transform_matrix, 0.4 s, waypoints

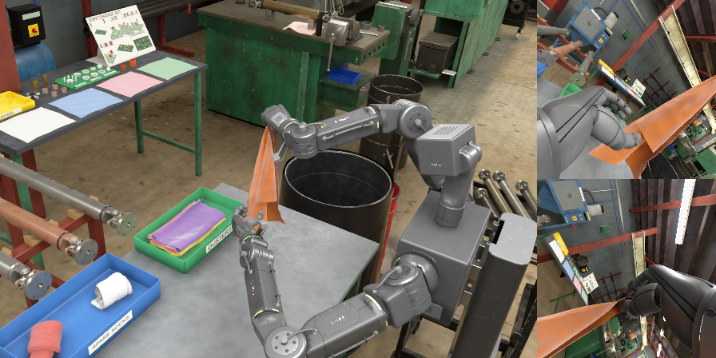R 592 -28 1336, 49 -67 -56, 75 0 66, 0, tips 14 36 104, 21 44 106, 3 41 105, -11 39 103, -23 40 92. L 561 89 1112, 11 -99 -2, -99 -11 1, 34, tips 13 -16 104, 18 -62 105, 3 -63 105, -11 -63 102, -23 -65 92. Base. Camera -75 1180 2010, 41 -75 -53, -86 -51 6
right matrix: 0.438 0.753 0.491 0.592 0.744 0.003 -0.668 -0.028 -0.504 0.658 -0.559 1.336; gripper: 0.000; thumb: 0.014 0.036 0.104; index: 0.021 0.044 0.106; middle: 0.003 0.041 0.105; ring: -0.011 0.039 0.103; little: -0.023 0.040 0.092
left matrix: 0.011 -0.994 0.110 0.561 -0.022 -0.111 -0.994 0.089 1.000 0.009 -0.023 1.112; gripper: 0.034; thumb: 0.013 -0.016 0.104; index: 0.018 -0.062 0.105; middle: 0.003 -0.063 0.105; ring: -0.011 -0.063 0.102; little: -0.023 -0.065 0.092
base: 0.000 0.000 0.000

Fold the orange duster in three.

right matrix: 0.438 0.753 0.491 0.592 0.744 0.002 -0.668 -0.028 -0.504 0.658 -0.560 1.336; thumb: 0.015 0.052 0.098; index: 0.017 0.031 0.101; middle: 0.004 0.036 0.103; ring: -0.011 0.038 0.103
left matrix: -0.007 -0.999 -0.034 0.576 0.003 0.034 -0.999 0.088 1.000 -0.007 0.003 1.118; index: 0.017 -0.063 0.105
